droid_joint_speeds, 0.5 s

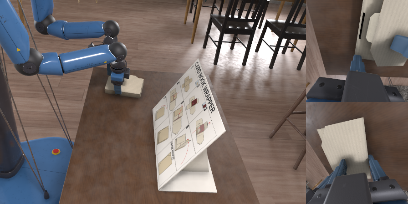R joints -28 11 87 19 -87 30, 455 71 46, 1 38 -93, -1 -93 -38, 60. L joints -9 -6 110 -2 -104 6, 391 176 43, 1 3 -100, -4 -100 -3, 0. Torso joints 727. Base. Camera 632 -1012 749, -1 82 -58, 99 9 11

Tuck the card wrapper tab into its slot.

[-0.11, 0.08, -0.06, -0.19, -0.08, 0.11, 0.36, 0.00, 0.00, 0.00, 0.00, 0.00, 0.00, 1.00, 0.000, 0.000, 0.000, 0.000]
